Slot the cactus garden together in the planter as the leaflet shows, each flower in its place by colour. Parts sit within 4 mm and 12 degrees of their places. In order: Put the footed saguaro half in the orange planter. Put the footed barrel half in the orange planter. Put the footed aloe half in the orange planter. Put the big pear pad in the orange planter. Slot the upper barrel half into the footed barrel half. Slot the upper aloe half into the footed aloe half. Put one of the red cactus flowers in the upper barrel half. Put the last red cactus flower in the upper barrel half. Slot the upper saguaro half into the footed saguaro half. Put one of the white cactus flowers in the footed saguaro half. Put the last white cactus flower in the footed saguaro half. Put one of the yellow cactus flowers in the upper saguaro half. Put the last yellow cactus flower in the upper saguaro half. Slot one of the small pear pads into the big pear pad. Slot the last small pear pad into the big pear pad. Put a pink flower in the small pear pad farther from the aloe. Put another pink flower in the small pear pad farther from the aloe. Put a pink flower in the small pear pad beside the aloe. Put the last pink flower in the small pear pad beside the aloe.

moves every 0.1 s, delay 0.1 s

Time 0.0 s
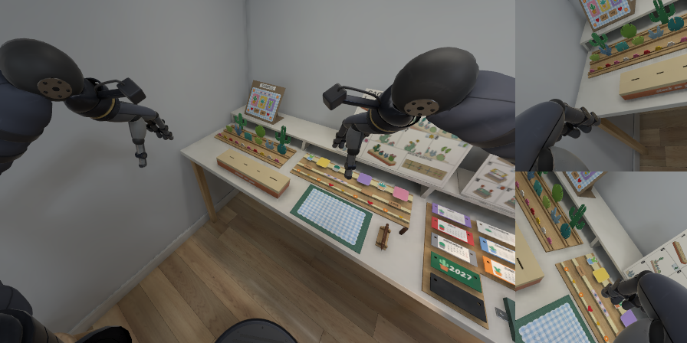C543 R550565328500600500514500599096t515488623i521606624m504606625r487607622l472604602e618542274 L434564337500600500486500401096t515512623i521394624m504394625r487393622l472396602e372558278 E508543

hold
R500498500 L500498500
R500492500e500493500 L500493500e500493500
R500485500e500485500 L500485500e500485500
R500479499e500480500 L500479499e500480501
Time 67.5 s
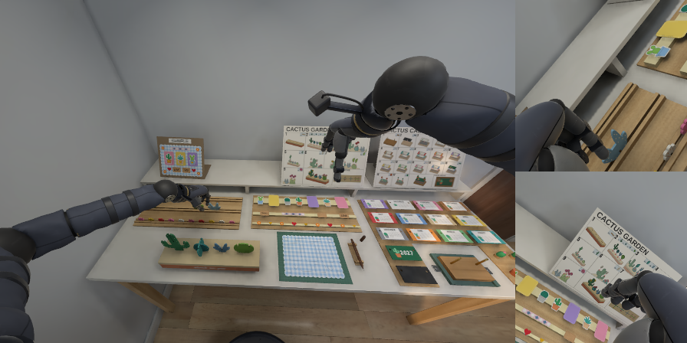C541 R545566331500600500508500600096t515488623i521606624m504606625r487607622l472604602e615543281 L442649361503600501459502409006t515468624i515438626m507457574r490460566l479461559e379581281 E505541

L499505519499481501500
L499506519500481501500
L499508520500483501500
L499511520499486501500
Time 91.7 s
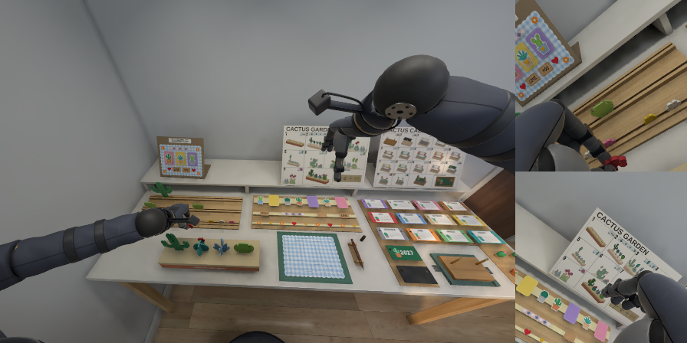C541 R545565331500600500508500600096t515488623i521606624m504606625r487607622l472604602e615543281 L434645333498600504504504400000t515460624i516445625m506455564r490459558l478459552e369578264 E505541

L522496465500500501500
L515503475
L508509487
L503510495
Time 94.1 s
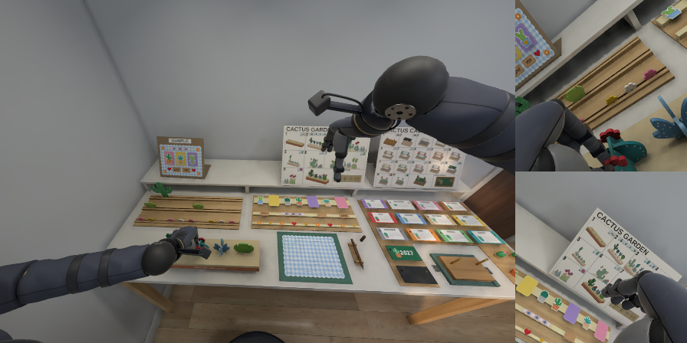C541 R545566331500600500508500600096t515488623i521606624m504606625r487607622l472604602e615543281 L443653317500600504503504400000t515460624i516445625m506455564r490459558l478459552e371584262 E505541

Lt501497499i501504499
Lt499500500i500501500
Lt500502500i500498500
Lt500503500i500497500
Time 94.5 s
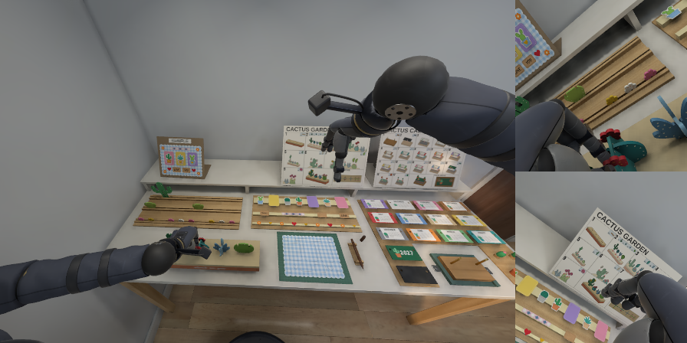C541 R545566331500600500508500600096t515488623i521606624m504606625r487607622l472604602e615543281 L443653317500600504503504400000t515461624i516445626m506455564r490459558l478459552e371584262 E505541

Lt500504500i499496500
Lt500505500i499495500m500500502r500500502l500500502
Lm500502504l500500503
Lm500502505r500501506l500501503
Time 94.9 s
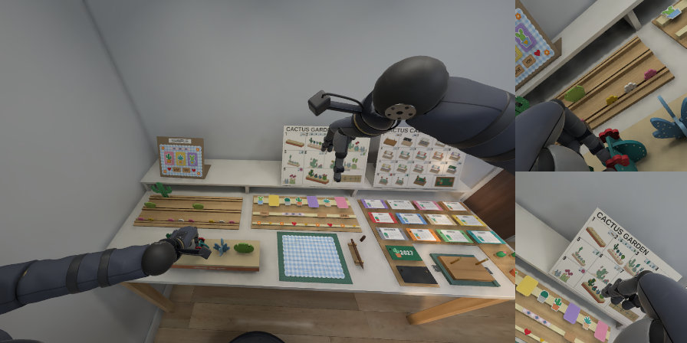C541 R545565331500600500508500600096t515488623i521606624m504606625r487607622l472604602e615543281 L443653317500600504503504400002t515465624i516441626m507455565r490459558l478459552e371584262 E505541

Li500497500m500500503l500500503
Lm500500502r500501505
L500497500t500501500i499497500m500500502r500500502l500500502
L500490500i499497501m500500502r500500502
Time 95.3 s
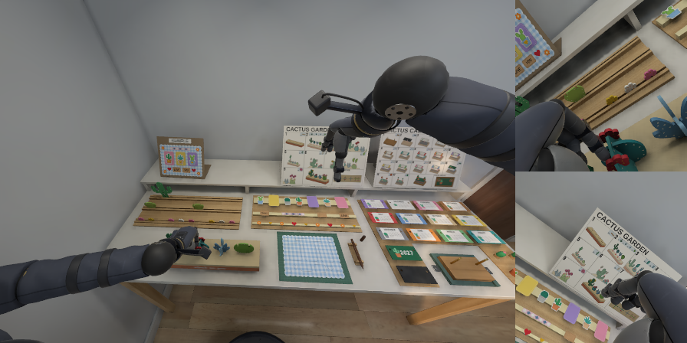C541 R545565331500600500508500600096t515488623i521606624m504606625r487607622l472604602e615543281 L443653317500600504503504400004t515467624i516440625m507456569r490460564l478459556e371584262 E505541

L496484505m500500502l501502503
L489481514i500501500m500500502
L481481524500500501500i500501500m500500502
L474484532500500502500m500500502
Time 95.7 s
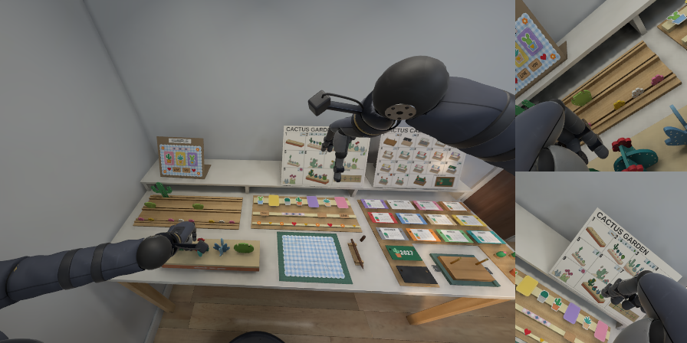C541 R545565331500600500508500600096t515488623i521606624m504606625r487607622l472604602e615543281 L441647320499600505503505400006t515468624i515437626m507457572r490460566l479461559e369581262 E505541

L470487538500500502500
L469489539499500503500m499500501
L469491539499501503500
L469492540500501503500
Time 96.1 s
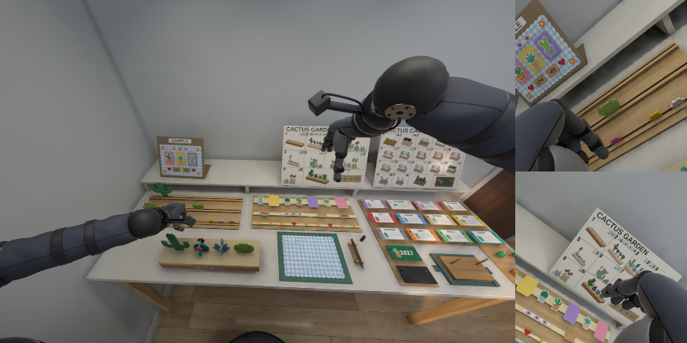C541 R545565331500600500508500600096t515488623i521606624m504606625r487607622l472604602e616543281 L429641335496600504503504400006t515468624i515438626m507457574r490460566l479461560e367575262 E505541

L468494539500500503500
L468495539500500503500
L469496540500500502500
L469496539500500502500e507500516
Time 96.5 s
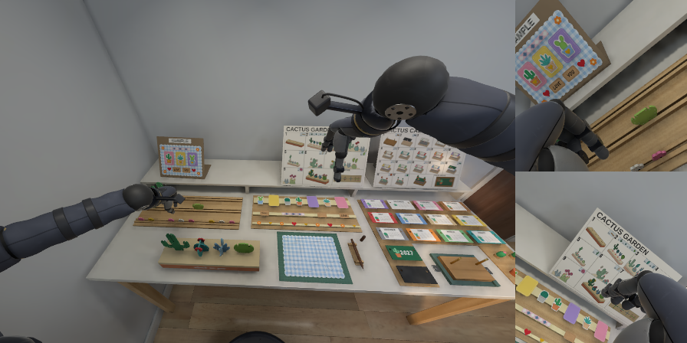C541 R545565331500600500508500600096t515488623i521606624m504606625r487607622l472604602e615543281 L415639352492600503502503400005t515468624i515438626m506457574r490460566l479461560e369574265 E505541

L469497539500500503500e508500517
L468498539500500503500
L469500539500500503500
L469500539500500503500
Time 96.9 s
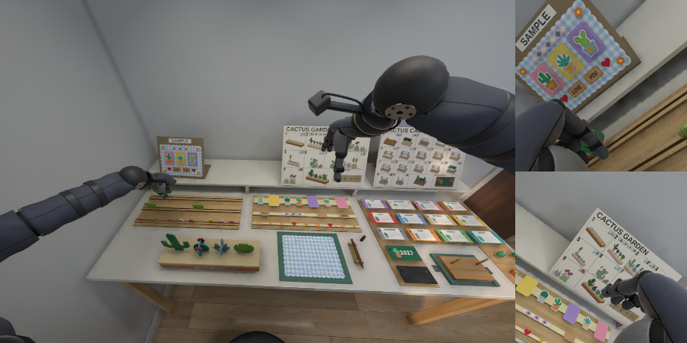C541 R545565331500600500508500600096t515488623i521606624m504606625r487607622l472604602e615543281 L401637370488599502502502400005t515468624i515438626m506457574r490460566l479461560e372575273 E505541

L469501540500500503500
L468502539500500503500
L471505536500500503500
L475508531
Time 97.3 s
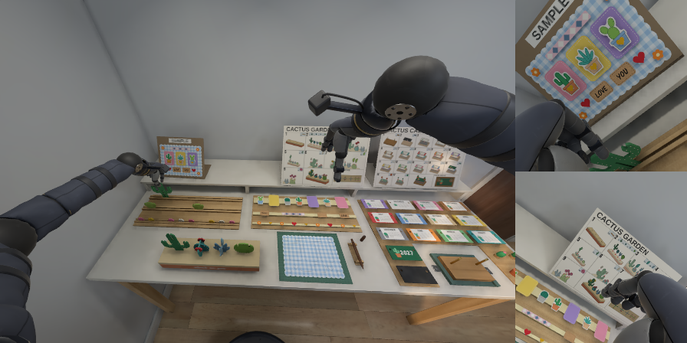C541 R545565331500600500508500600096t515488623i521606624m504606625r487607622l472604602e615543281 L387638387485599501501501400005t515468624i515438626m506457574r490460566l479461560e381577284 E505541

L484512521
L493514509
L498512502
hold
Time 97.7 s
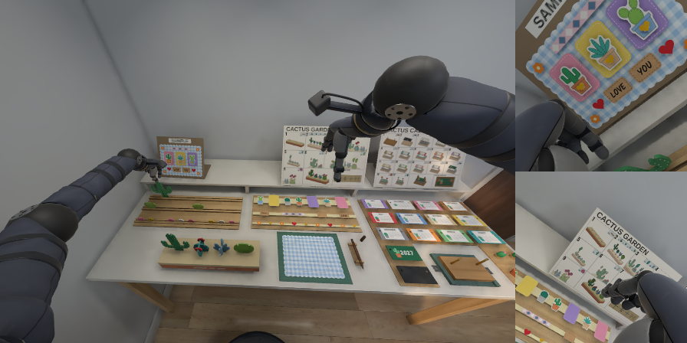C541 R545566331500600500508500600096t515488623i521606624m504606625r487607622l472604602e615543280 L379643396483599500501501400005t515468624i515438626m506457574r490460566l479461560e391580294 E505541

hold
hold
hold
L501510499500501501500
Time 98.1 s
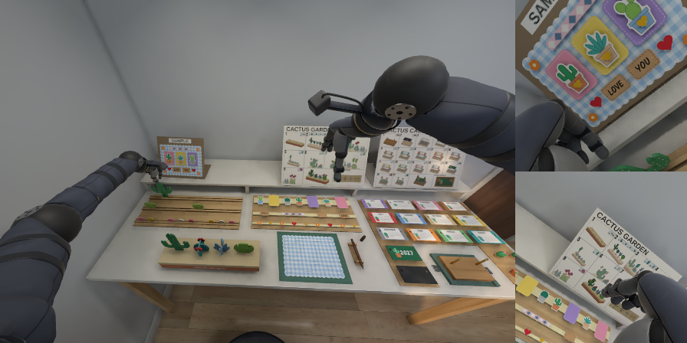C541 R545565331500600500508500600096t515488623i521606624m504606625r487607622l472604602e615543281 L379644396483599501501501400005t515468624i515438626m506457574r490460566l479461560e391580294 E505541

L501520499
L501521500
L500515500
L500508500
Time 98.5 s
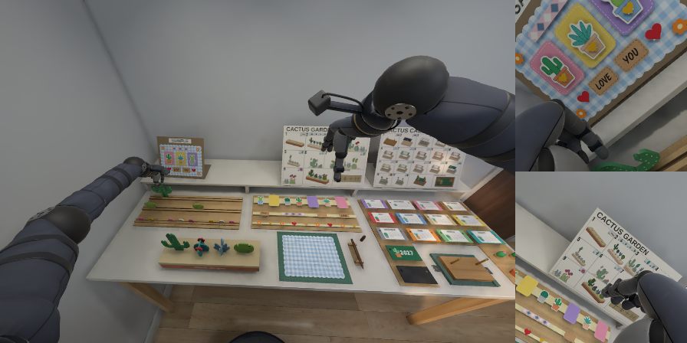C541 R545565331500600500508500600096t515488623i521606624m504606625r487607622l472604602e615543281 L380651396482598501501501400005t515468624i515438626m506457574r490460566l479461560e394583295 E505541

hold
hold
hold
Lt501496500i501506500
hold
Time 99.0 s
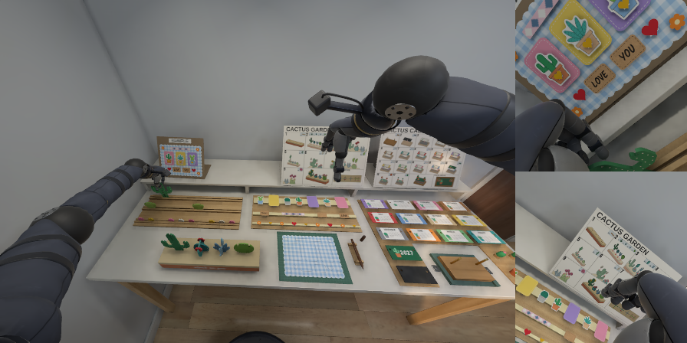C541 R545565331500600500508500600096t515488623i521606624m504606625r487607622l472604602e615543281 L380652396482598501501501400005t515468624i515438626m506457574r490460566l479461560e395584295 E505541

Lt500496500i501507499
L500500499t500496500i501507499
Lt500496500
Lt500496500i500504500
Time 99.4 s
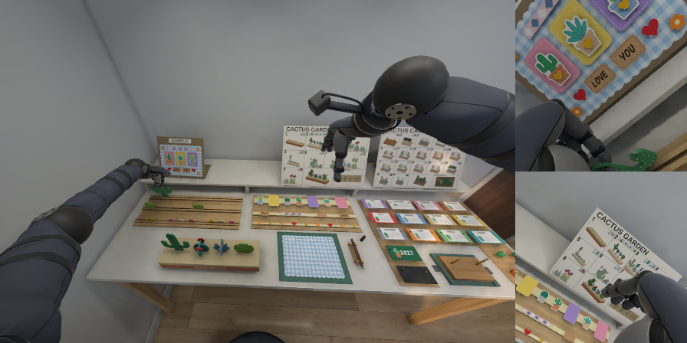C541 R545565331500600500508500600096t515488623i521606624m504606625r487607622l472604602e615543281 L379652396482598501501501400000t515463624i517446625m506457574r490460566l479461560e395584295 E505541

Lt500497499i500502499
Lt501493497i501507497m501500498r500500498l500499498
L499499500t501492497i502509496m501500497r500500497l501500497
L500493500t501491497i502509497
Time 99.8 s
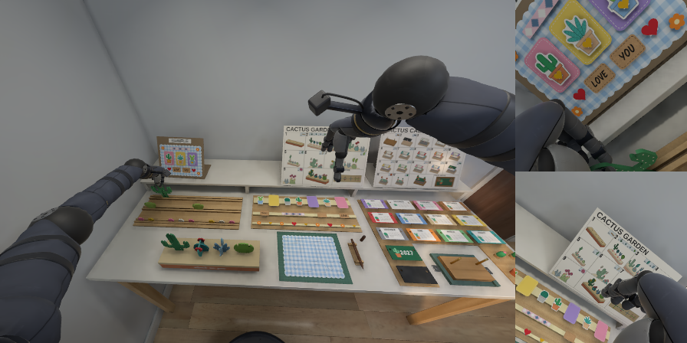C541 R545565331500600500508500600096t515488623i521606624m504606625r487607622l472604602e615543281 L379652396482598501501501400000t515462624i516447625m506457573r490460565l479461559e395584295 E505541

L501485499m500500497r500500497l501499497
L505478491500503500500m500500497r500500497l501500497e479488488
L509474482500506500500m500500497
L513475475500511499500m500500497r500500497l500500498
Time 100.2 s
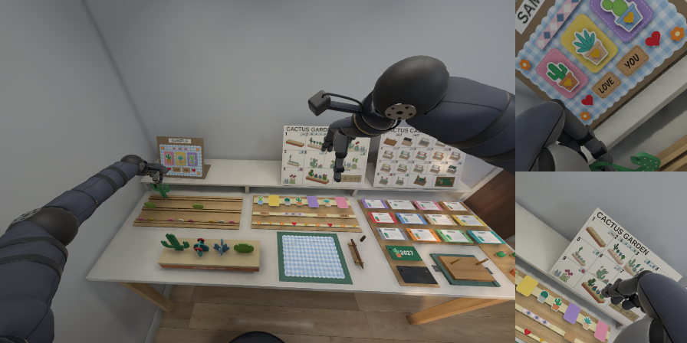C541 R545566331500600500508500600096t515488623i521606624m504606625r487607622l472604602e615543280 L381645394482598502498501400000t515462624i517447625m507457569r490460561l479460555e390581292 E505541

L515477471500517499500
L516479470500519499500m500500497r500499497l500500498
L516480470500519499500
L516482470499520498500m500500497l500499498
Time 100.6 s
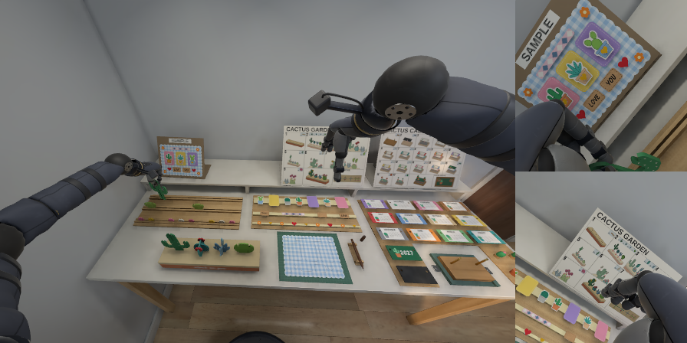C541 R545565331500600500508500600096t515488623i521606624m504606625r487607622l472604602e616543281 L387635382483598507474502403000t515462624i517447625m507457566r491460558l479460553e377576280 E505541

L516482471500520498500m500499498r499499498
L516482471500519498500
L516483470500519499500
L516482471500520499500m500499499r500498499l500499500
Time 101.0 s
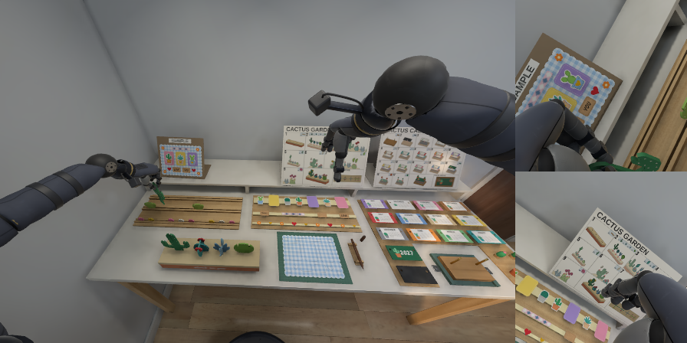C541 R545565331500600500508500600096t515488623i521606624m504606625r487607622l472604602e615543281 L394628369487599511448503415000t515462624i517447625m507456563r490459556l479459551e370571269 E505541

L517483470500520499500
L517483470500519498500
L516484470500519498500
L516484470500520499500
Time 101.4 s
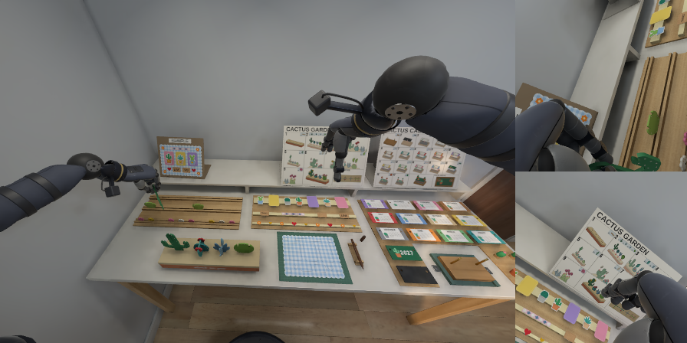C541 R545565331500600500508500600096t515488623i521606624m504606625r487607622l472604602e615543281 L401621357492599515426504433000t515462624i517447625m507455563r490457556l478458551e365566260 E505541

L516484470500520499500
L516484471500519499500
L516485471500519499500
L516486470500520499500t502491498
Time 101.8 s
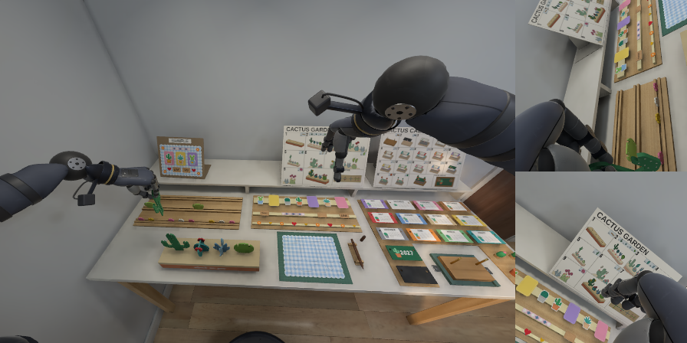C541 R545565331500600500508500600096t515488623i521606624m504606625r487607622l472604602e615543281 L408614344497598517410505456000t515462624i517447625m507455563r490457556l478458551e363561254 E505541

L517486469500520498500
L517486469500519498500
L517486468500518499500
L518489468500515499500
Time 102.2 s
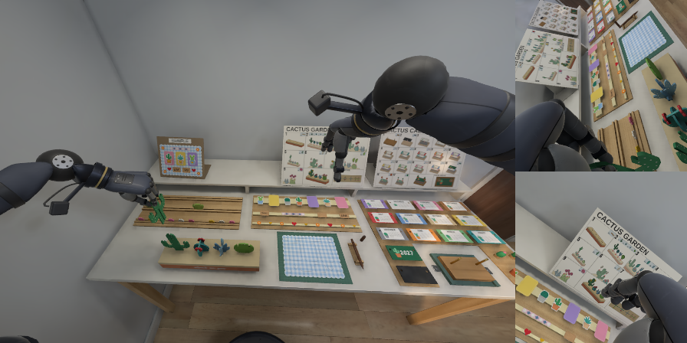C541 R545565331500600500508500600096t515488623i521606624m504606625r487607622l472604602e615543281 L416608330504598518402507484000t515461624i517447626m507455563r490457556l478458551e362557249 E505541

L517492470499511499500
L511501480
L505508491
L502507497500500500500
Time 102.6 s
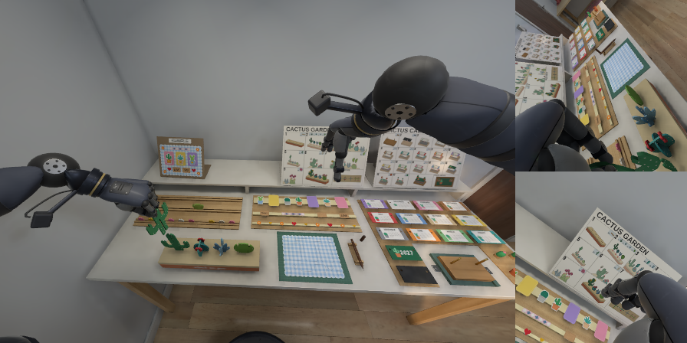C541 R545565331500600500508500600096t515488623i521606624m504606625r487607622l472604602e615543281 L422607320506598517400507497000t515461624i517447626m507455563r490457556l478458551e361554244 E505541

hold
hold
hold
L501504500502497499500
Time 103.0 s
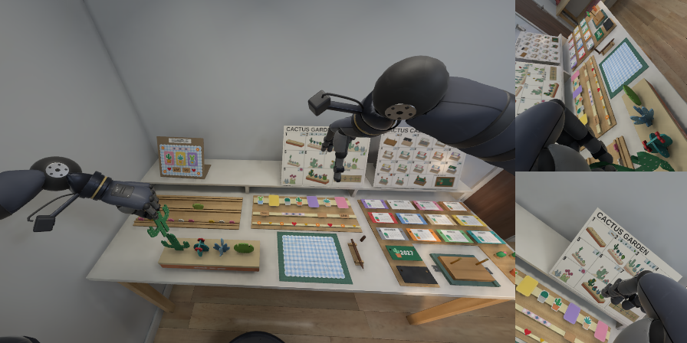C541 R545565331500600500508500600096t515488623i521606624m504606625r487607622l472604602e615543280 L422608319506598517400507497000t515461624i517447626m507455563r490457556l478458551e361553243 E505541

L501507500503494498500
L500505499502495498500
hold
hold
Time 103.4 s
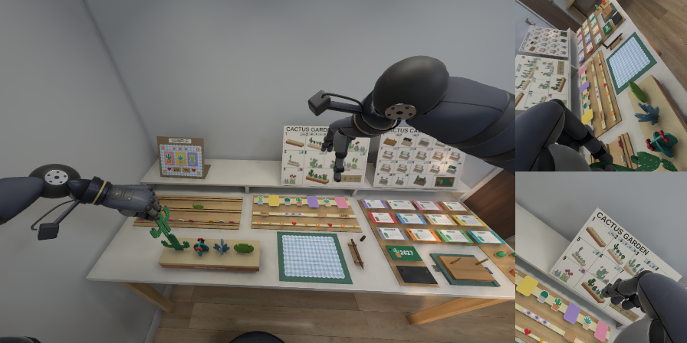C541 R545565331500600500508500600096t515488623i521606624m504606625r487607622l472604602e615543281 L422610320507598520401509491000t515461624i517447626m507455563r490457556l478458551e361552241 E505541

hold
L499499501t503492497i501510496
L499499501
L500501501
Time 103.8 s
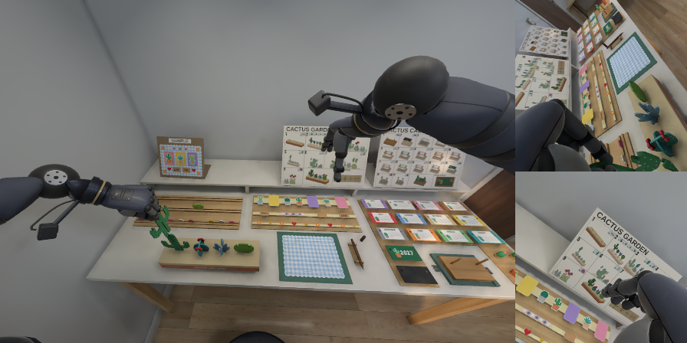C541 R545565331500600500508500600096t515488623i521606624m504606625r487607622l472604602e615543280 L422610320507598520401509491000t516461624i517447625m507455563r490457556l478458551e361551241 E505541

L500503500
L500505500
L500506500
L500504500
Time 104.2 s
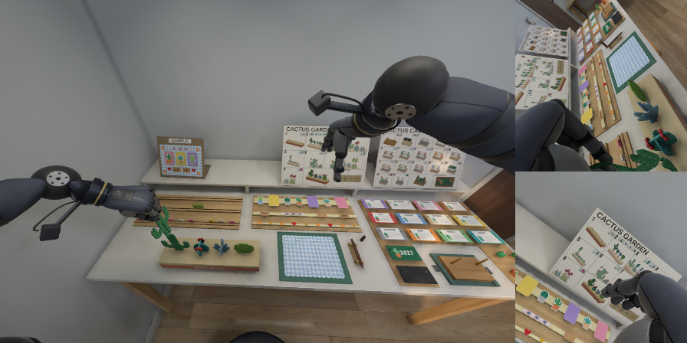C541 R545565331500600500508500600096t515488623i521606624m504606625r487607622l472604602e615543281 L422611320507598520401509491000t516462624i517448625m507455563r490457556l478458551e361552241 E505541

hold
hold
L500507499501501501500
L501515499501503502500
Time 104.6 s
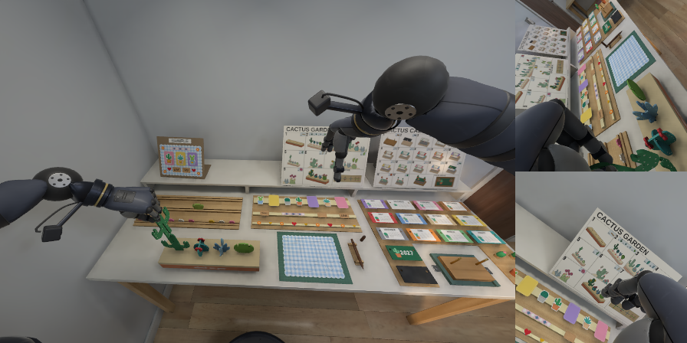C541 R545565331500600500508500600096t515488623i521606624m504606625r487607622l472604602e615543281 L422612320507598520401509491000t516462624i517448625m507455562r490457556l478458551e361552242 E505541

L502520499501504503500
L501523500500504503500
L500524500500503502500
L501524500
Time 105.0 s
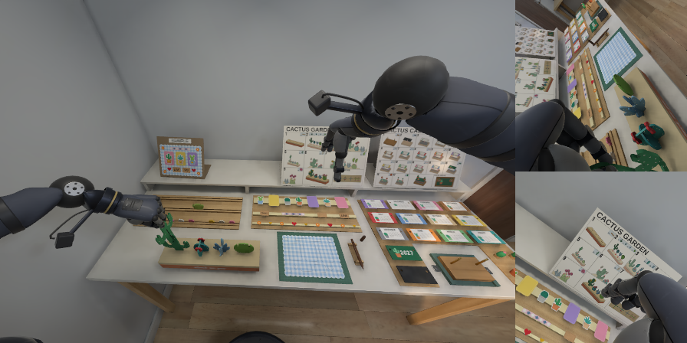C541 R545565331500600500508500600096t515488623i521606624m504606625r487607622l472604602e615543281 L422621320505598521400505496000t516462624i517448625m507455563r490457556l478458551e361554244 E505541

L500524499
L500524499
L500524499
L500523500
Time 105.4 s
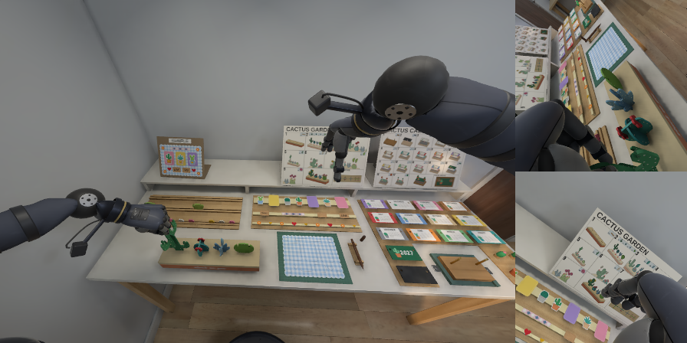C541 R545565331500600500508500600096t515488623i521606624m504606625r487607622l472604602e615543281 L422632319504598521400505497000t516462624i517448625m507455563r490457556l478458551e361558247 E505541

L500520500
L500516500
L500511500
L501507499
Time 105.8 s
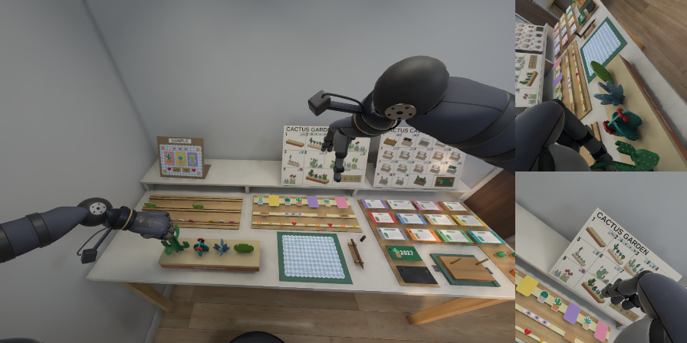C541 R545565331500600500508500600096t515488623i521606624m504606625r487607622l472604602e615543281 L422640320504598521400505497000t516462624i517448625m507455563r490457556l478458551e362561249 E505541

hold
L500500500
hold
Lt501491497i501508497
Lt501493498i501506498
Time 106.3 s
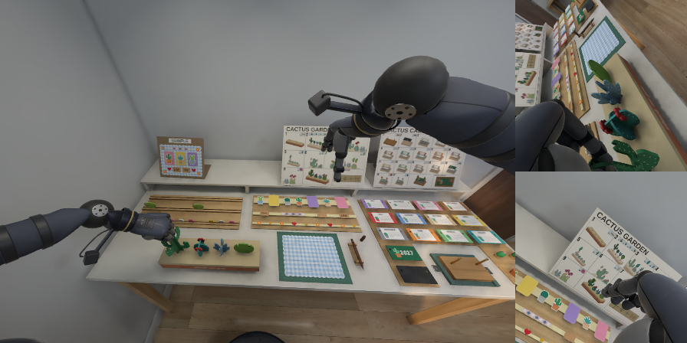C541 R545565331500600500508500600096t515488623i521606624m504606625r487607622l472604602e615543281 L422641319504598521400505497000t516462624i517448625m507455563r490457556l478458551e362562249 E505541

L500500500t500498499i500502499
Lt500501500i500499500
Lt501503500i500498500
Lt501503500i500497500
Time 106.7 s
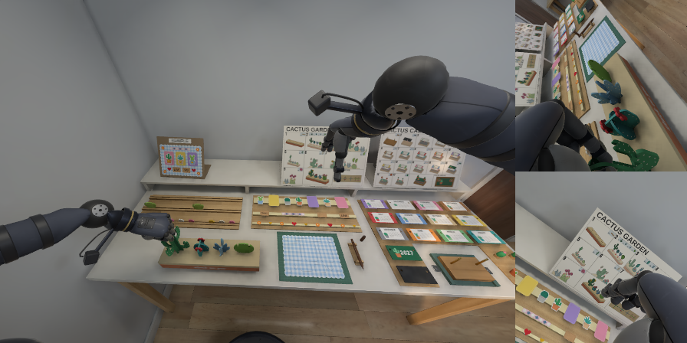C541 R545565331500600500508500600096t515488623i521606624m504606625r487607622l472604602e615543281 L422641320504598521400505497000t516463624i517446625m507455563r490457556l478458551e362562249 E505541

Lt501504500i500496500
Lt499504500i499494500m500501505r500502504l500501501
Lm500501504l501502505
Li499496500m500501508r500502507l500501504
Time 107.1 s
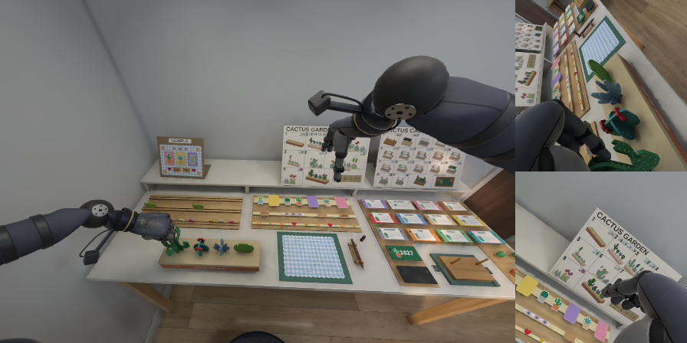C541 R545565331500600500508500600096t515488623i521606624m504606625r487607622l472604602e615543281 L422641320504598521400505497004t516467624i516441625m507456565r490458558l478459552e362562249 E505541

Lm500500505r500500504l500501503
L500499500r500500504l500500502
L499493500m500500502r500500502
L498486501m499500502r500500502l500500502
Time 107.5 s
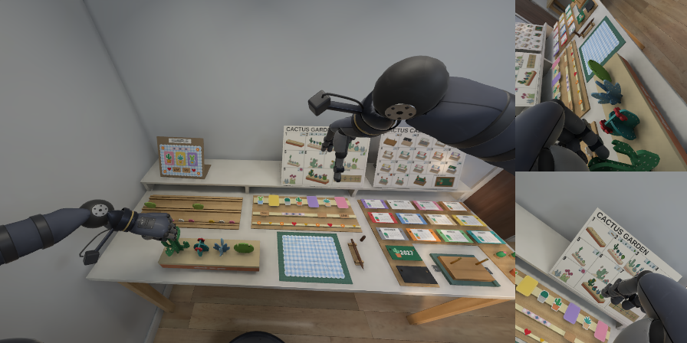C541 R545565331500600500508500600096t515488623i521606624m504606625r487607622l472604602e615543281 L422641319504598521400505497006t515468624i516438625m507456571r490459563l478460556e362562249 E505541

L497480505499498499500r500500502
L495479510497494497500m500500502l500500502
L493489515495489496500m500500502r500501501
L493500518494486495500l501500501
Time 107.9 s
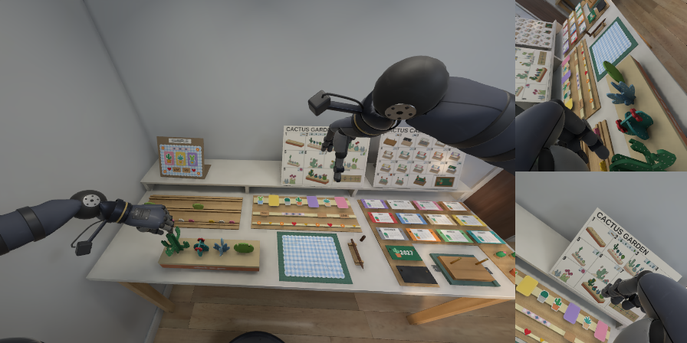C541 R545565331500600500508500600096t515488623i521606624m504606625r487607622l472604602e615543281 L420633323506598519401508491006t515468624i516438625m506456573r490459566l478460558e361560248 E505541

L493507519493484494500
L493509518493484494500l501501501
L493509517493484494500
L493509516493484494500e502505508
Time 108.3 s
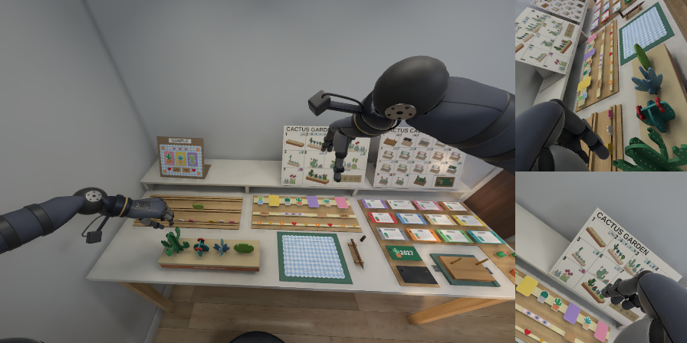C541 R545565331500600500508500600096t515488623i521606624m504606625r487607622l472604602e616543280 L418636330511599510407514467006t515468624i516438625m506456574r490460566l479461559e362563251 E505541

L493510516494484494500
L494510516494484495500
L493512515493484495500
L493512515493484494500
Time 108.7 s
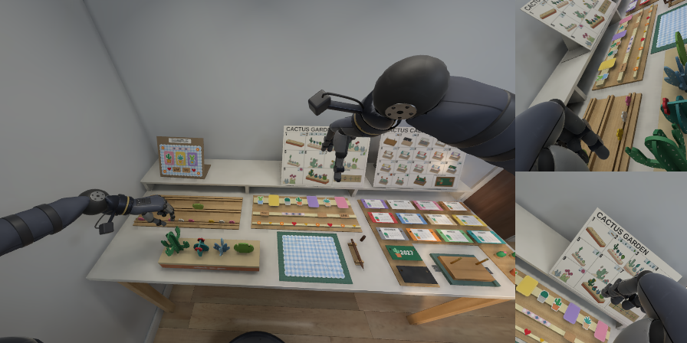C541 R545565331500600500508500600096t515488623i521606624m504606625r487607622l472604602e615543281 L415640337518598503419517444006t515468624i516438625m506456574r490460566l479461560e364566255 E505541

L493512514493484494500
L494512514494484494500
L494512514494484494500
L494512514493484495500
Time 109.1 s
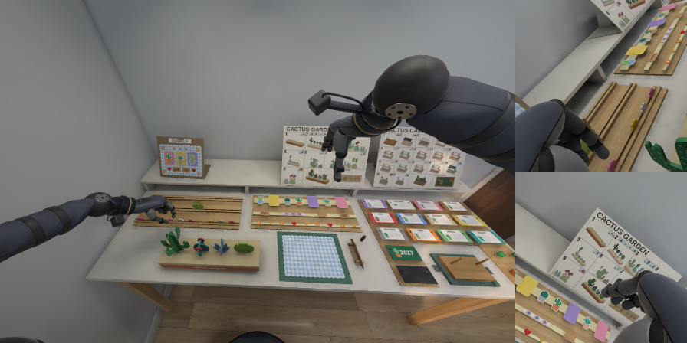C541 R545565331500600500508500600096t515488623i521606624m504606625r487607622l472604602e615543281 L412646343528596498437517424006t515468624i516438625m506456574r490460566l479461560e365570258 E505541

L493513514493484495500
L493513514493484494500
L494514513493484494500
L494514513493483494500
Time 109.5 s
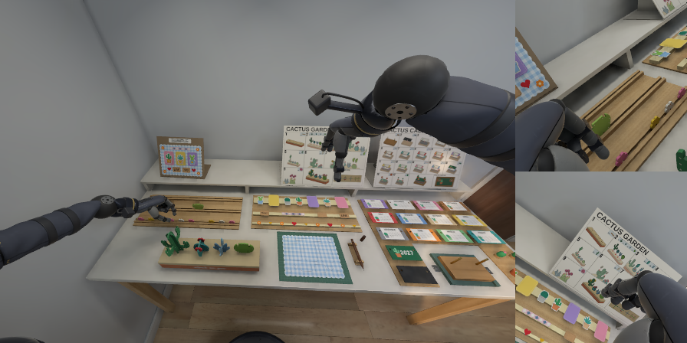C541 R545565331500600500508500600096t515488623i521606624m504606625r487607622l472604602e615543281 L410651349537593495458512410006t515468624i516438625m506456574r490460566l479461560e367574261 E505541

L494513513493484495500
L495513513494484495500
L494514513494484494500
L494516512493484494500e507506511
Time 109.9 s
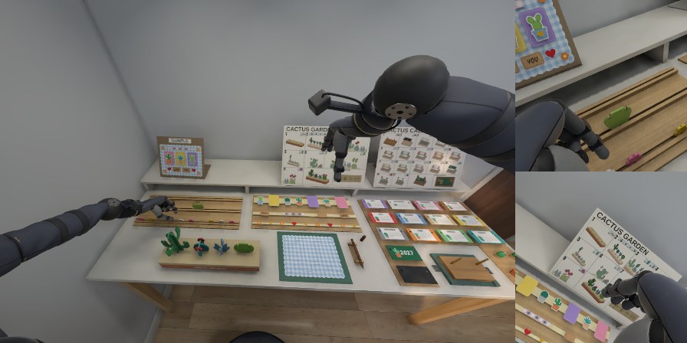C541 R545565331500600500508500600096t515488623i521606624m504606625r487607622l472604602e615543281 L408657355546589496482505402006t515468624i516438625m506456574r490460566l479461560e369578264 E505541

L494519512494486496500e508507512
L495521511496490497500e510512512
L497520507498494498500
L499516503
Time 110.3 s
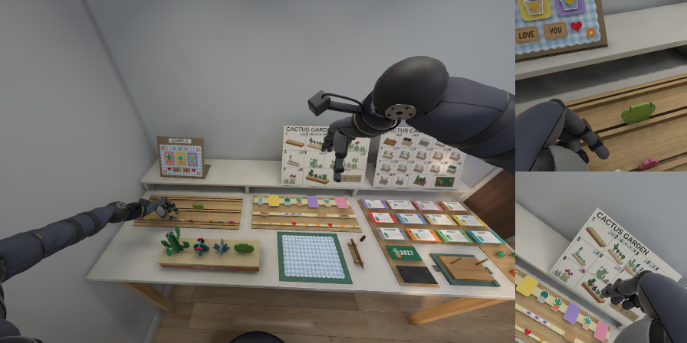C541 R545566331500600500508500600096t515488623i521606624m504606625r487607622l472604602e615543280 L406667360553585498501497400006t515468624i516438625m506456574r490460566l479461560e374584270 E505541

L500509500
hold
hold
hold
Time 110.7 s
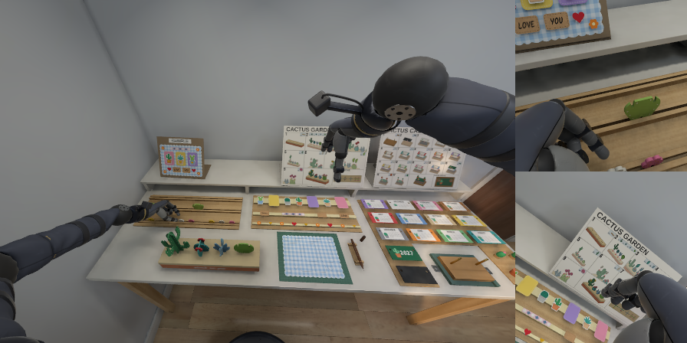C541 R545566331500600500508500600096t515488623i521606624m504606625r487607622l472604602e615543281 L406669360553585498501497400006t515468624i516438625m506456574r490460566l479461560e375585270 E505541

L500509500500501500500
L500517500
L501517500
L500513500
